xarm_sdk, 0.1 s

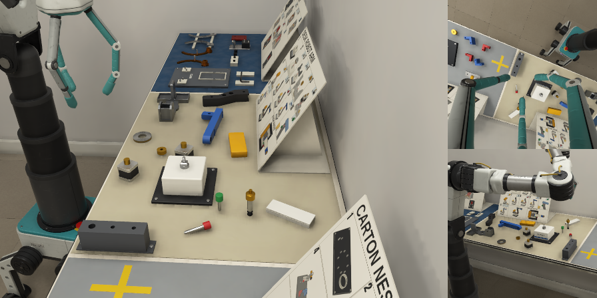R 443 -414 355, 0 0 -100, 0 100 0, 64, tips 0 -38 199, 33 19 199, -33 19 199. Base. Camera 844 -1042 686, -19 82 -55, 98 22 -1
arm.set_servo_cartesian([443.1, -414.5, 355.2, -180.0, -0.1, -179.9])
arm.set_gripper_position(310)
arm.move_thumb(0.0, -38.4, 199.2)
arm.move_index(33.4, 18.8, 199.1)
arm.move_middle(-33.4, 18.8, 199.1)
base.move(0.0, 0.0, 0.0)

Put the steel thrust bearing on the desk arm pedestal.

arm.set_servo_cartesian([443.6, -414.5, 354.8, -180.0, -0.1, -180.0])
arm.set_gripper_position(311)
arm.move_thumb(0.0, -38.3, 199.2)
arm.move_index(32.7, 19.1, 199.2)
arm.move_middle(-32.7, 19.1, 199.2)
base.move(-2.7, 56.4, 0.1)
